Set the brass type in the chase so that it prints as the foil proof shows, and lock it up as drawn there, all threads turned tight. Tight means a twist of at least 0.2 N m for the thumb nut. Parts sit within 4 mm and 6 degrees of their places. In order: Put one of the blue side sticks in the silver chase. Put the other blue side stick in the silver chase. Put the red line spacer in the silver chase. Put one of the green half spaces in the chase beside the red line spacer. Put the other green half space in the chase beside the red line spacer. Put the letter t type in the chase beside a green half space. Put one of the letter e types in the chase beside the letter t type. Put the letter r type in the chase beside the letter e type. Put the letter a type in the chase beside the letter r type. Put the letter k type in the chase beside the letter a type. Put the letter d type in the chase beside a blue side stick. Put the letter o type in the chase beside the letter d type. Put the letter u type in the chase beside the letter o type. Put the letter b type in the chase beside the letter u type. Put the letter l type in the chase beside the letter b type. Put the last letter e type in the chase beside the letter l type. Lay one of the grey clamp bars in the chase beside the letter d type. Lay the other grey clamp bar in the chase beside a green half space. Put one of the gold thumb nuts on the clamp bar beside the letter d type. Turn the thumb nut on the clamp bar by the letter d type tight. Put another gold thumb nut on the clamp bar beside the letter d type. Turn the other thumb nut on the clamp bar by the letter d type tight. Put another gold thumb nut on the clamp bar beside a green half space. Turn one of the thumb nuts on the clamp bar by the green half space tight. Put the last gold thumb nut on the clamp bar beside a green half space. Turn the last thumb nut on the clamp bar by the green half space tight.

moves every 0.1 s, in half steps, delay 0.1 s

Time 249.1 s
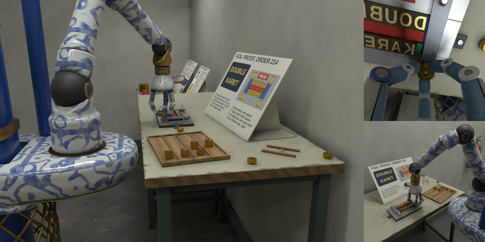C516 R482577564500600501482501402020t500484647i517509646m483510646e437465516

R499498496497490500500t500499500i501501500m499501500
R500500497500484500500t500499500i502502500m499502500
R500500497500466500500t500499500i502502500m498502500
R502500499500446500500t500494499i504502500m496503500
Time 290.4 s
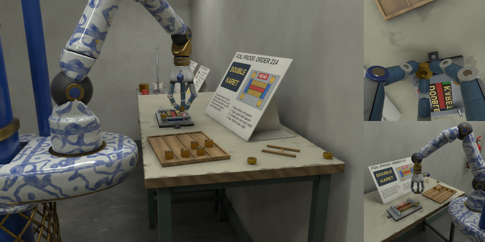C516 R501567551500600500408500540020t500482646i515508646m484509646e458464496

R508500540500400500500
R510500540500400500500
R512500541503408500500
R510500540503424500500
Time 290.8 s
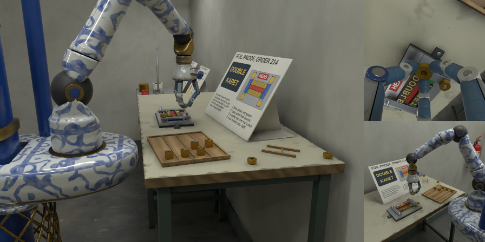C516 R503567559500600499405500468020t500482646i515508646m484509646e465468498

R510502533502444499500
R506502528500462500500
R503502518500482500500
hold
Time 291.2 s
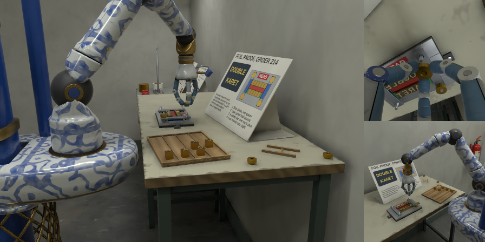C516 R505567566500600499423500436020t500482646i515508646m484509646e469472501

hold
R500498500502500499500
Ri488495494
hold
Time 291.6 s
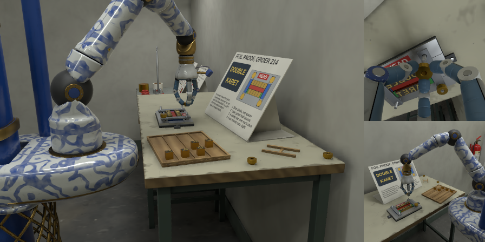C516 R505568566501600500424500435020t500482646i515508646m484509646e469472501

R500502500
R499506498
R499510498502500499500
R499510498
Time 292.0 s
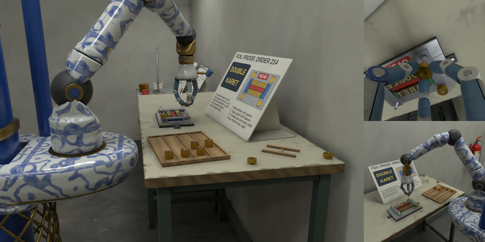C516 R505568566501600500424501435020t500482646i515509646m484509646e469472501

R499510498502500499500
R500512500502500499500
R500512500503500498500
R499512498
